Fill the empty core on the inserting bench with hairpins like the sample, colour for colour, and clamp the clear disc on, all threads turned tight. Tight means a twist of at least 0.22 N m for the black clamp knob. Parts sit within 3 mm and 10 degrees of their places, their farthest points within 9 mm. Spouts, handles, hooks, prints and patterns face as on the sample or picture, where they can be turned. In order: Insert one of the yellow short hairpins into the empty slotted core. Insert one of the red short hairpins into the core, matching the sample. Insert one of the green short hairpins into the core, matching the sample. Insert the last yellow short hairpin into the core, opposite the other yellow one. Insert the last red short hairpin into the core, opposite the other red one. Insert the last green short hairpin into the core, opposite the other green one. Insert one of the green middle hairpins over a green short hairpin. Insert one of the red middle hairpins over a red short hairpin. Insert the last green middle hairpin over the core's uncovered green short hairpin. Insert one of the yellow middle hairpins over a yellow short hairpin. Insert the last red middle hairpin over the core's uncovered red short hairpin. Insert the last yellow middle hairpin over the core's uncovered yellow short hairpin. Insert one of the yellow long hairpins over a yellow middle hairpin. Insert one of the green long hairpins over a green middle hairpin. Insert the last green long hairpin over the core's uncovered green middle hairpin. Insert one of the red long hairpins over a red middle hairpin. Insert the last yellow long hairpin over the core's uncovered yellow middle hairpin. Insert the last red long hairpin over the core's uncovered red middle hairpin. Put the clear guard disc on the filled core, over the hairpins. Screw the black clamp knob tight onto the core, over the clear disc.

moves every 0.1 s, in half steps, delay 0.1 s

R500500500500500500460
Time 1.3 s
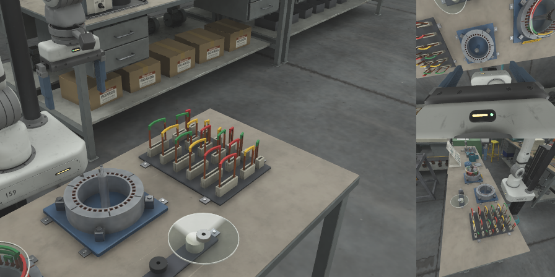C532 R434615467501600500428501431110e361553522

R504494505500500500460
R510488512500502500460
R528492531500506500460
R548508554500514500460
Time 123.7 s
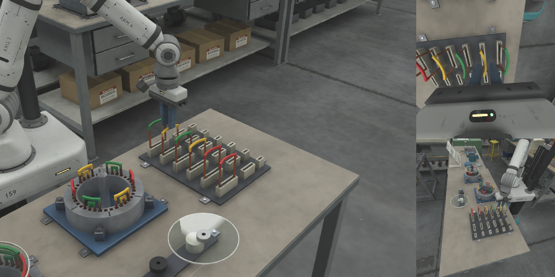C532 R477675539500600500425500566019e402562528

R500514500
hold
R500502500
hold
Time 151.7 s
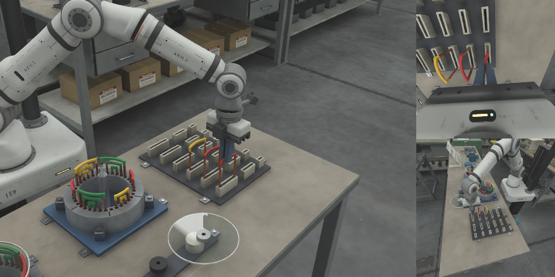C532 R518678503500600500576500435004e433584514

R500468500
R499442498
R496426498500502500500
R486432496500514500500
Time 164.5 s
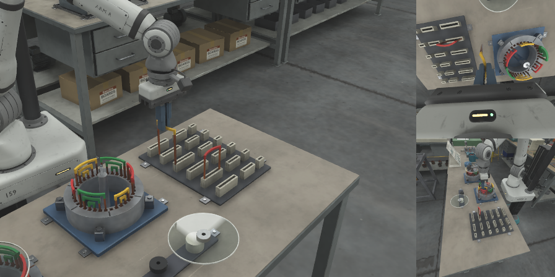C532 R477650495501600500433501426004e393559515

R482492476500460500500
R479490475499460498500
R479490475499460498500
R481492477500460500500
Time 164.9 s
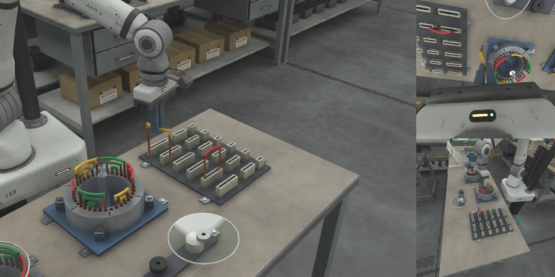C532 R473648490501600500457500410004e390558514

R482494476500460500500
R482492476498460501500
R481492477498462501500
R481492477498462501500
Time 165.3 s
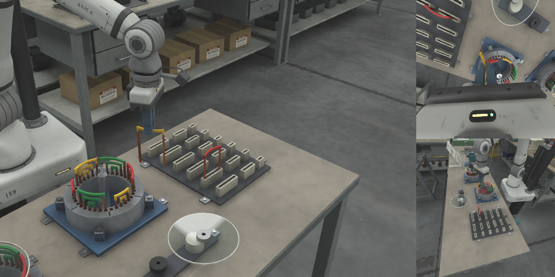C532 R469647485501600499484500401004e387557514

R481494474500460500500
R481494474500460500500
R479494475500460500500
R481494477498460501500
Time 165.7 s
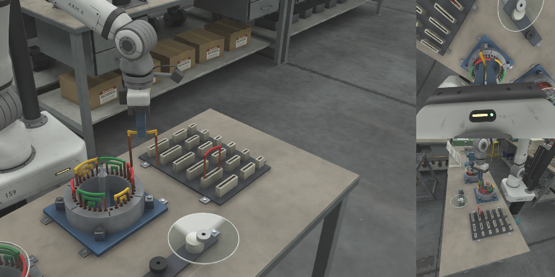C532 R465646480501600500513499401004e384556513

R481494477498460501500
R479496475500460500500
R479496475500460500500
R479496475500460500500
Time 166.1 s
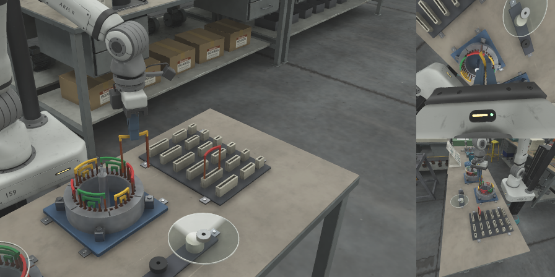C532 R461645475501600500540499409004e382556513

R482498476498460501500
R481500474498460501500
R479502475498462501500
R479506475500466500500
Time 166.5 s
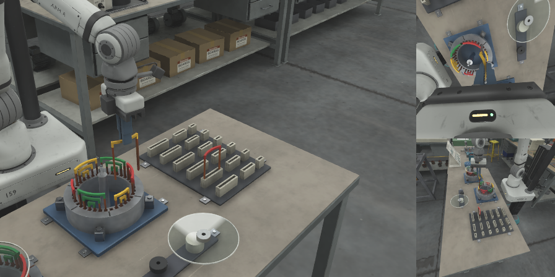C532 R457644470501600499565499424004e380556512

R483514480500476500500
R487518485500486500500
R494512492
hold
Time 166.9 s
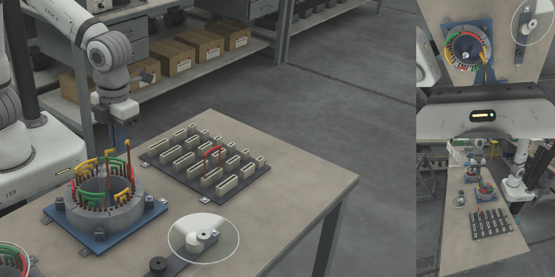C532 R454647466501600499576499434004e379556511

R500500500
hold
R500502500
R500512500
R501528502
R500548500
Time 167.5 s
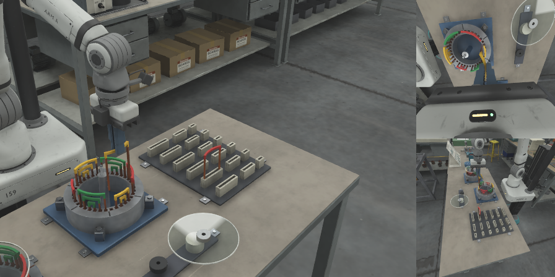C532 R454648466501600499575498434004e380556511

R500562500
R500558500
R500544500
R498532501
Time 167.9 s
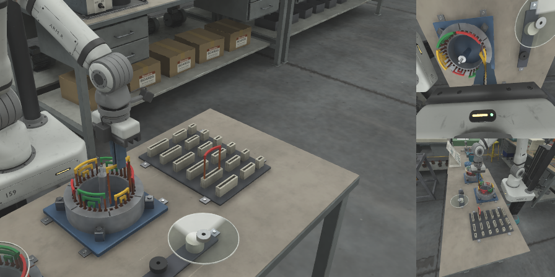C532 R454660466501600499575499434004e384557509

R498526501
R500526500
R500532500
R500546500
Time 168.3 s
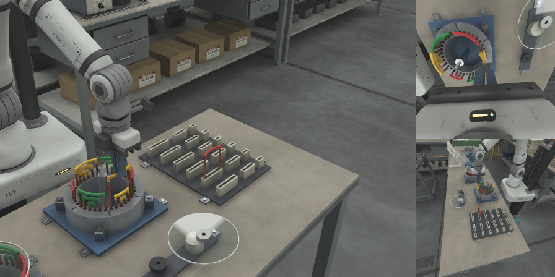C532 R454665466502600499575498434004e386558507

R500556500
R498554501
R498542501
R500524500
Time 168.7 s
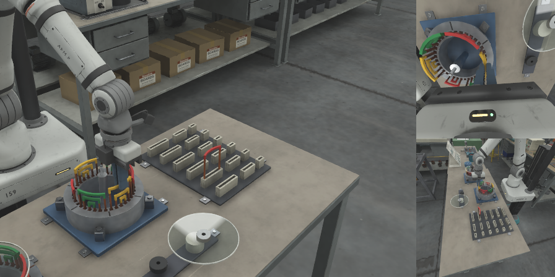C532 R454674466501600499575498434004e391560504

hold
hold
R498508501500500500515
hold
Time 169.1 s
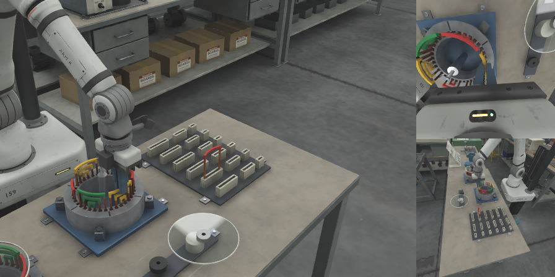C532 R454676466501600499575498434004e392560504

hold
hold
hold
R500498500
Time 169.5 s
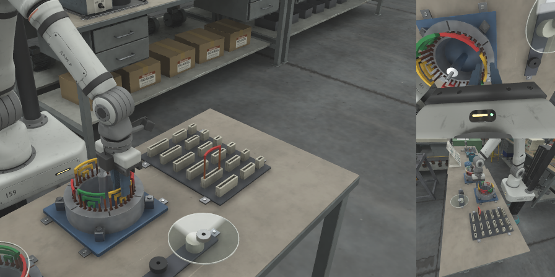C532 R454678466501600499575498434019e392560504

R503494500
R503482500
R509466508
R524452522
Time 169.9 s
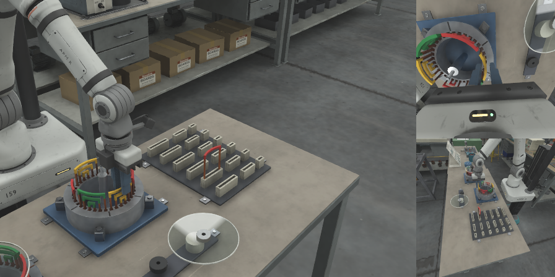C532 R454675466502600499575498434019e392560504

R546450540
R563460554
R574474563501500502500
R579486567
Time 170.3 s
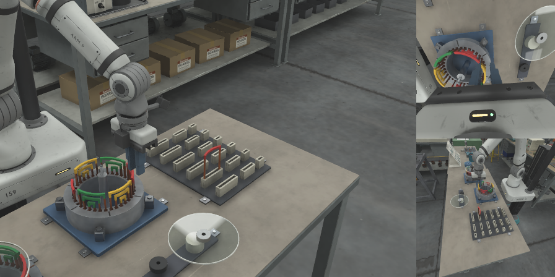C532 R464666475501600499575498434019e391559508

R582492570
R579498570
R579500570
R580502568
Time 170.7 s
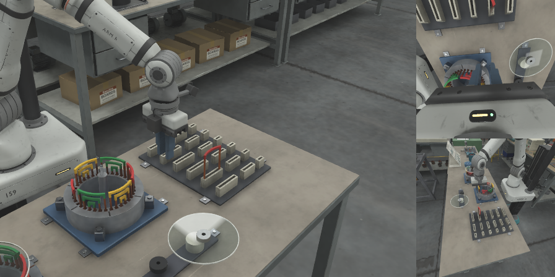C532 R481665489501600499575499434019e401562511

R580504568
R580506568
R576508566
R570512562503498500500
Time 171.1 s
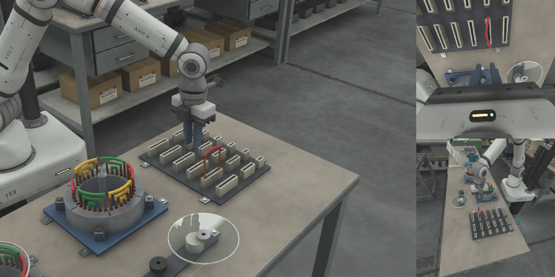C532 R497665503500600499575499434019e413568515

R555514548
R534516529
R517512514
hold
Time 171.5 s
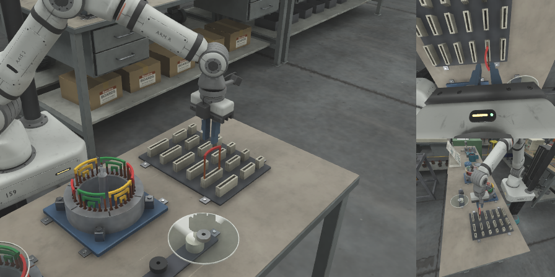C532 R507669512500600500576500435019e422574518

hold
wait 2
R500500500
R500504500
R500512500
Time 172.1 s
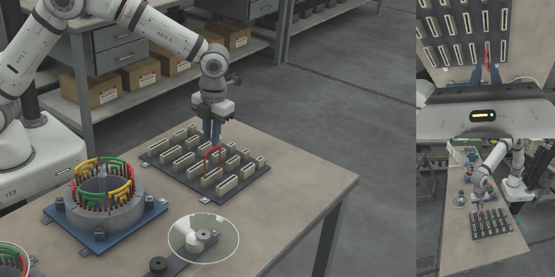C532 R508669512500600501576500435019e423575518

R500522500
R499534498
R497536500
R497530500
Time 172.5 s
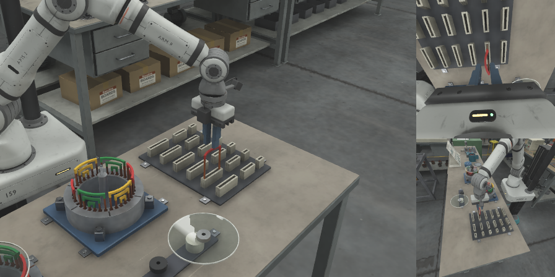C532 R508673512500600501576500435019e424576518

R500516500499500498481
R500508500
R500504500500500500500
hold
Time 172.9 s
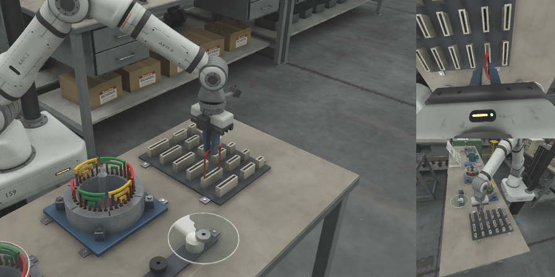C532 R508677512501600500576500435011e425577518

hold
hold
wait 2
R500488500
R500472500
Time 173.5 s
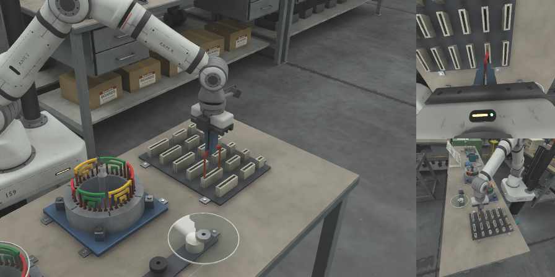C532 R508678512501600500576500435004e426577518

R500444500
R496424498
R477416491500492500500
R454422479500482500500
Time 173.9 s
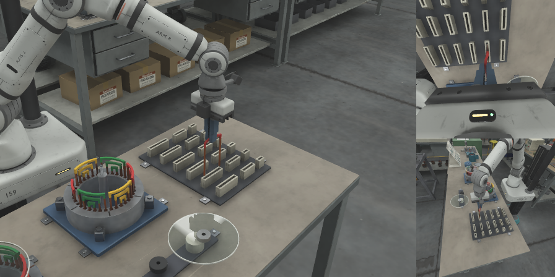C532 R507666512501600500576500435004e422574518

R431436467500474500500
R417450460498468501500
R407464458500466503500
R404470457500466503500
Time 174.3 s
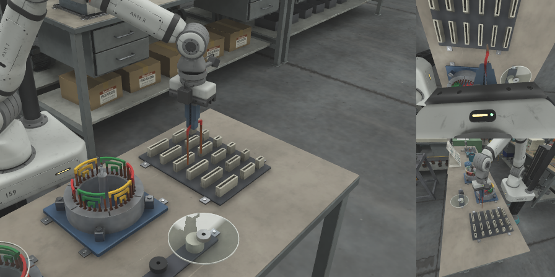C532 R492654505501600500588499452004e408565517

R403474456501466502500
R402478454500464500500
R402480454498464501500
R402482454498466501500
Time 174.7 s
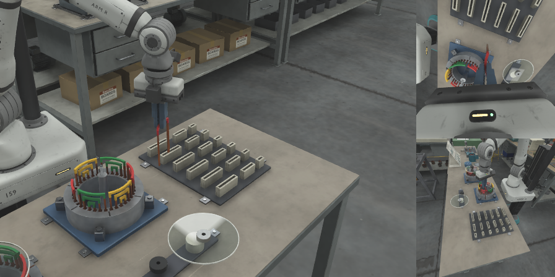C532 R472649496501600500597499475004e391558516

R403482456500466503500
R403484453500466503500
R403484453498464501500
R402486454498464501500
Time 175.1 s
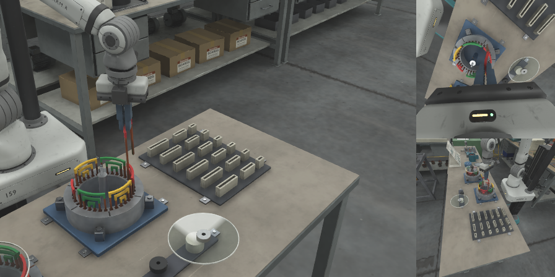C532 R452646487500600500600500499004e374554517

R400488456498466501500
R402494454501466502500
R409502456501470502500
R421510462498476501500
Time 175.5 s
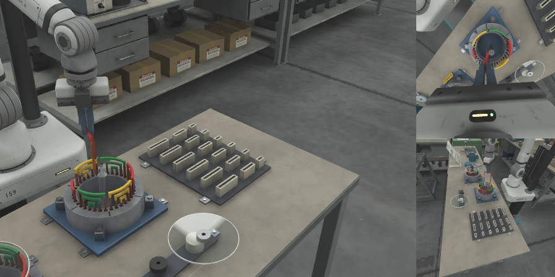C532 R432644478500600500597500524004e360553523

R447518474498484501500
R472520485
R491514492
hold
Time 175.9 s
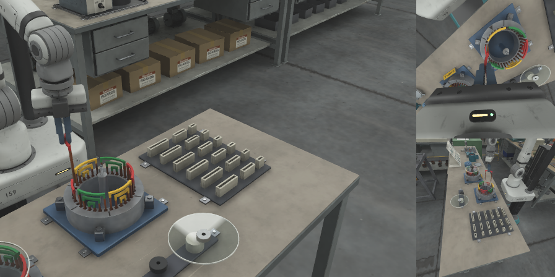C532 R422648473500600500594500533004e356554526

hold
hold
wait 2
R500512500500498500500
R501528502
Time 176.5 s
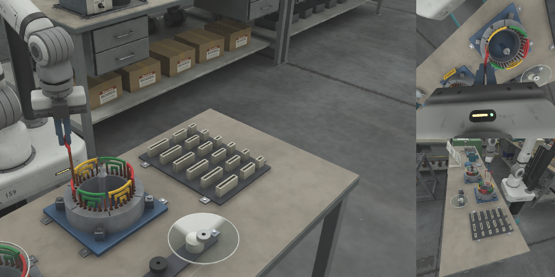C532 R422648473500600500594501533004e356554526

R501550502
R500564500
R500560500
R500544500
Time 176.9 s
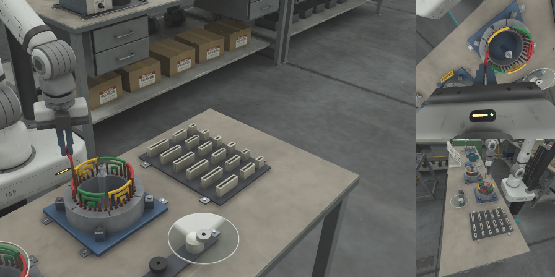C532 R422655473499600500594501534004e360553523

R500530500
R500524500
R500526500
R498534501
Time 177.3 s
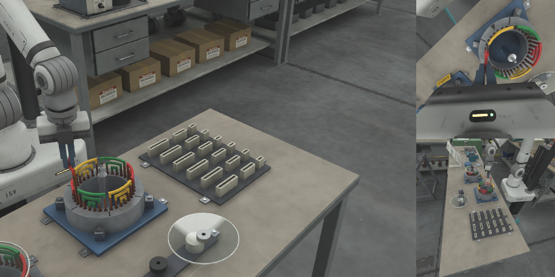C532 R423664473499600499594501534004e363553520

R500546500
R500556500
R498552501
R498542501
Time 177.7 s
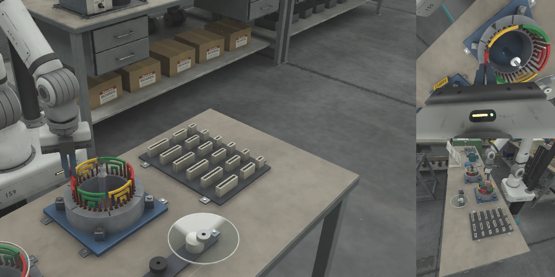C532 R423672473500600499594501534004e368554517

R498524501500500500500
hold
hold
R501508502500500500515
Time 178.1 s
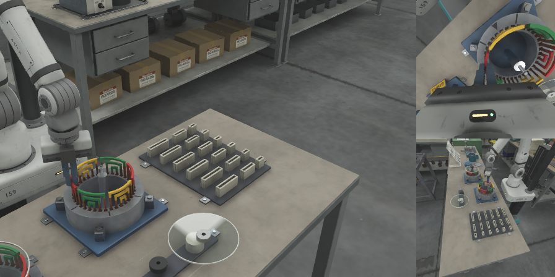C532 R422677473500600499594501534004e371554514

hold
hold
hold
R497496500
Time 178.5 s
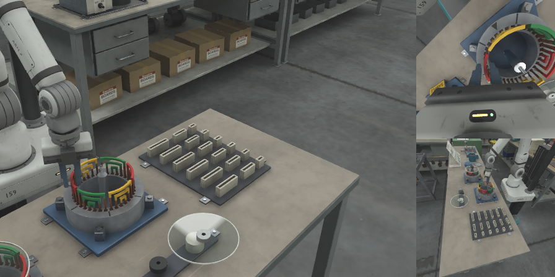C532 R423678473500600499594501534019e371554514

R500484500
R504468499
R519444495
R539432488500500500530
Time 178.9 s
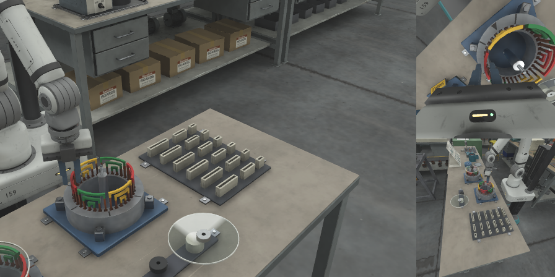C532 R423675473500600499594500534019e369554515

R570442478
R593464471
R610488466
R612506466
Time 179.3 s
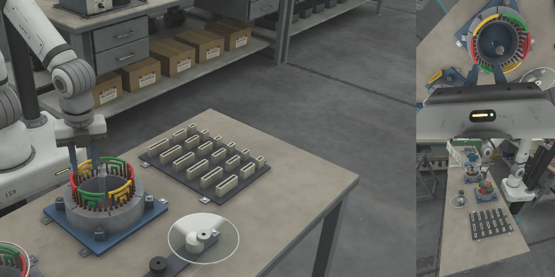C532 R435663469500600499594501534038e373554514

R611518467
R608524467
R608528467
R608532467500500497500
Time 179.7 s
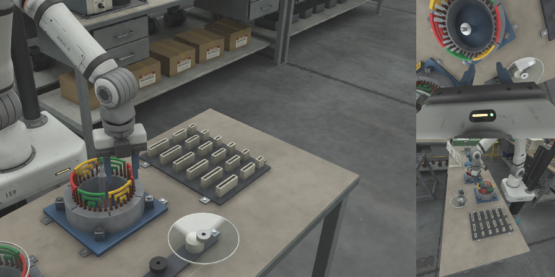C532 R458666462499600499594501534049e391560504

R608534467
R605536467
R604538468
R604542468
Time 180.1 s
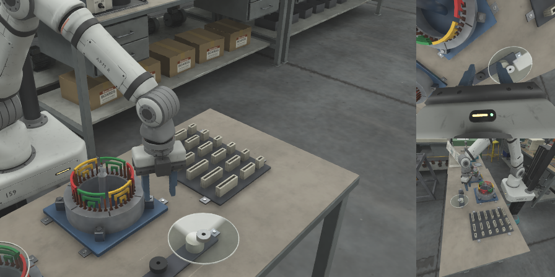C532 R480672455500600500594500534049e410570495

R596546472
R583550475
R556544482
R528534490
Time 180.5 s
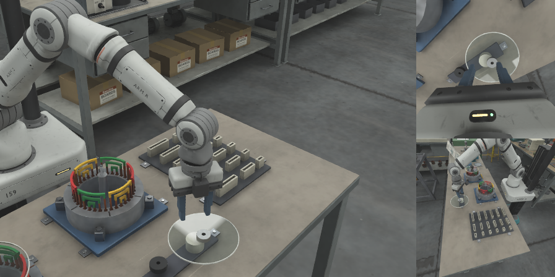C532 R500681449500600500594500534049e426585489

R510516497500500497500
hold
R500500500
hold
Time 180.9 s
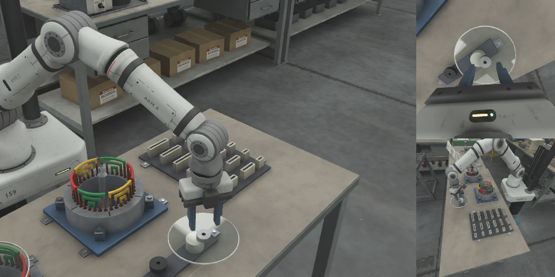C532 R504686448501600500594499534049e430589487

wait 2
R499506498
R499516498
R499528498
R500534500
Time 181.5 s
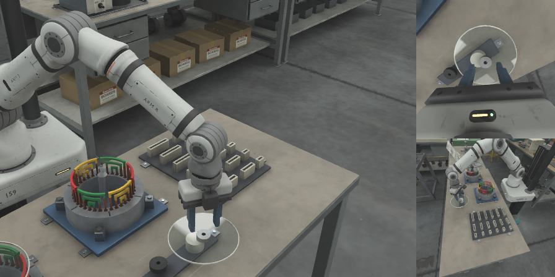C532 R504687448501600500594499534049e430590487

R500530500
R500522500500500500460
R500512500500500500460
R500506500500500500460
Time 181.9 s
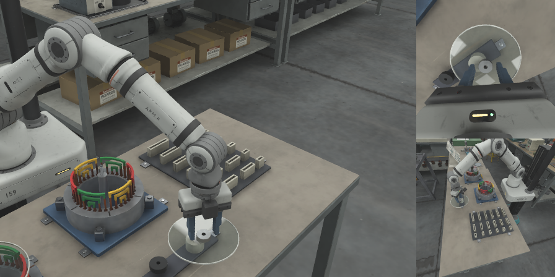C532 R504693447501600500594499534049e431592486

R500500500500500500460
hold
hold
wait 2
R500486500
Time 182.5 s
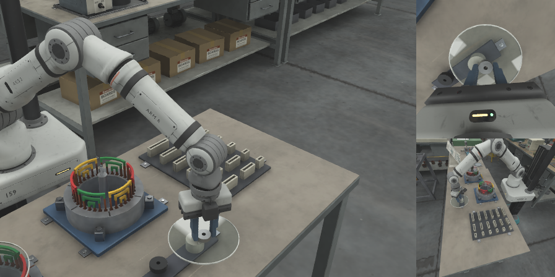C532 R504694447501600500594499534033e432592486

R496468501
R479444510
R460428521
R436422533
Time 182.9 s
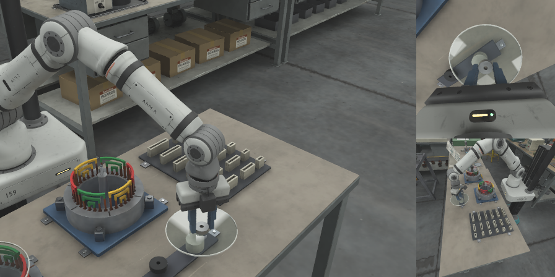C532 R502687449501600500594499534033e429589487

R420428538
R411438543
R407446544
R405450545
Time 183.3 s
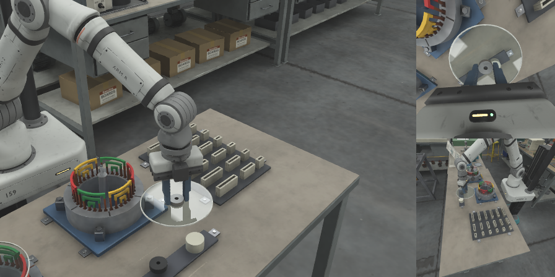C532 R485673457501600500594499534033e415574494

R404452547
R402456548
R402460548
R399464548
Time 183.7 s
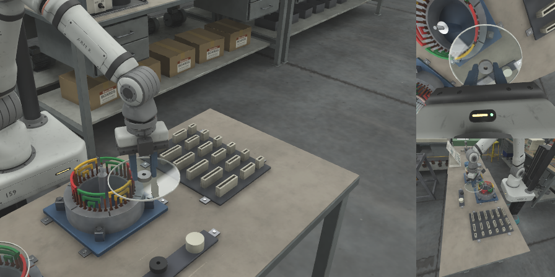C532 R465664466501600500594499534033e396562504

R399472548
R404488547
R415504542
R444518526
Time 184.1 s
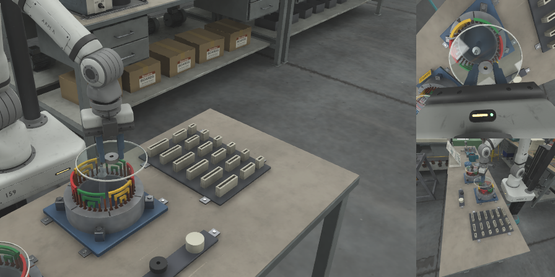C532 R446660476501600500594499534033e377555513

R473524512
R494518502
R498508501
hold
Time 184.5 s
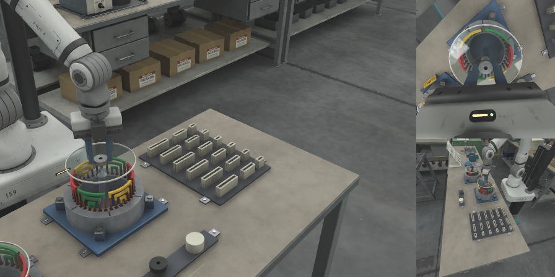C532 R440664479501600500594499534033e372554516

hold
R502506499
R500512500
R500516500
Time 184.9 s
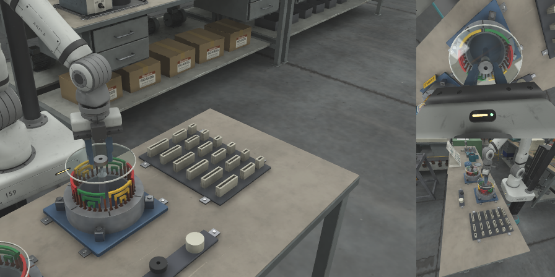C532 R440665479501600500594499534033e373554516

R500516500
R500522500
R498530501
R500530500
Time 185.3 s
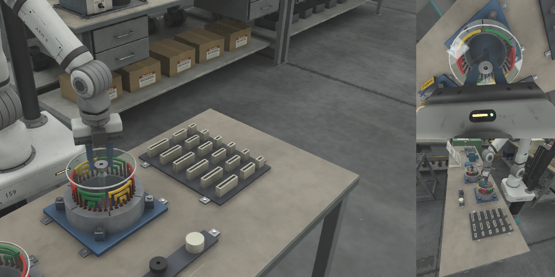C532 R440669479501600500594499534033e375555515

R500524500
R500514500
hold
hold
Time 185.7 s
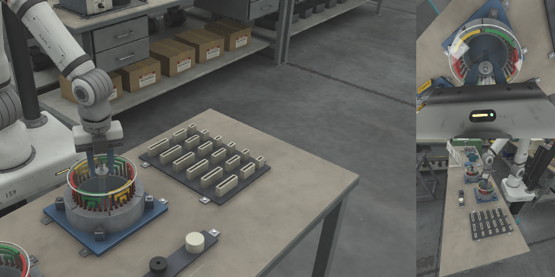C532 R440673479501600500594499534033e378555513

R500502500500500500516
hold
hold
hold
hold
